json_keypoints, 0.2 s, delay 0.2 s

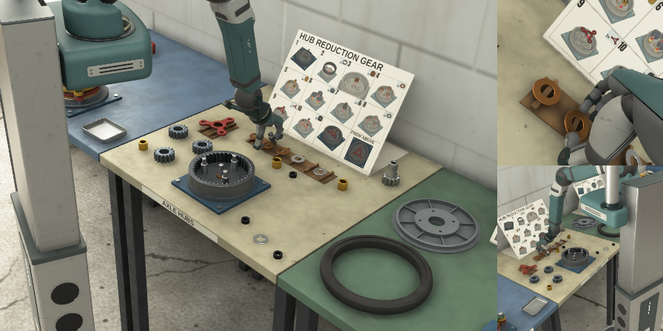R 575 229 8, -1 2 -100, 94 35 0, 22, tips 16 18 107, 17 66 108, 6 44 73. Base. Camera -263 -1368 1084, 37 76 -54, 91 -42 3
{"arm": {"points": [576.7, 226.0, 128.0, 555.6, 221.5, 8.1, 594.7, 235.9, 7.9], "thumb": [16.5, 18.1, 106.9], "index": [17.4, 66.0, 107.9], "middle": [6.2, 43.6, 73.5]}, "base": [0.0, 0.0, 0.000]}

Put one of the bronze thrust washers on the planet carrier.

{"arm": {"points": [575.0, 224.2, 147.8, 561.1, 222.2, 27.9, 585.7, 231.3, 27.7], "thumb": [16.3, 21.4, 106.4], "index": [17.5, 62.4, 106.7], "middle": [6.2, 43.6, 69.2]}}
